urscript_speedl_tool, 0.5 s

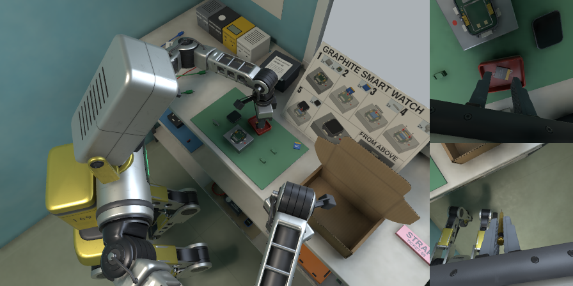R 120 787 210, 1 100 1, 51 0 -86, 8. L 111 971 653, 0 100 0, -11 0 99, 33. Base. Camera 1017, -4 86 50, 100 5 0

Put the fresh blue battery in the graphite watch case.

speedl(in_tool([0.000, 0.000, 0.000, 0.00, 0.00, 0.00]), a=5) # right
rq_move(255) # right
speedl(in_tool([-0.127, -0.110, -0.023, 0.00, 0.00, 0.47]), a=5) # left
rq_move(162) # left
set_base([0.000, 0.000, 0.000])
